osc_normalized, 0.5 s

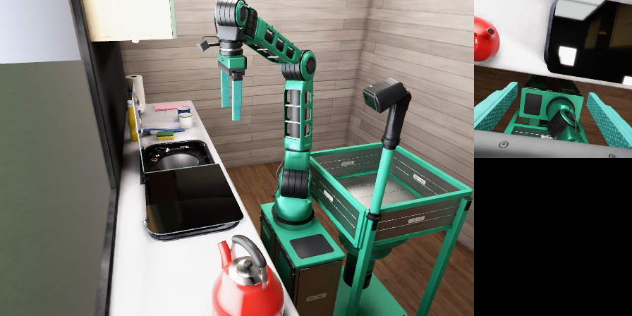R 553 38 435, 1 0 -100, 1 -100 0, 115. Camera 792 967 762, -24 -86 -46, -96 27 0

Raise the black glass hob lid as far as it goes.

[-0.127, 0.138, -0.550, 0.005, 0.005, 0.257, -0.45]
